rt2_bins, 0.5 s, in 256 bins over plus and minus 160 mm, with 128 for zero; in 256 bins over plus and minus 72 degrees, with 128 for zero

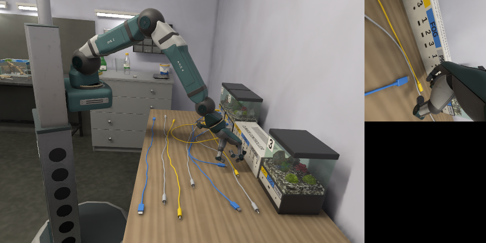R 440 -535 38, -21 -40 -89, 93 -35 -7, 29, tips 16 16 109, 17 75 108, 7 44 74. Base. Camera -175 -1076 491, 53 77 -35, 84 -54 8

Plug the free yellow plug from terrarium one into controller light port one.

0 140 111 123 131 120 119 223 129 135 127 130 119 125 128 128 126 128 128 128
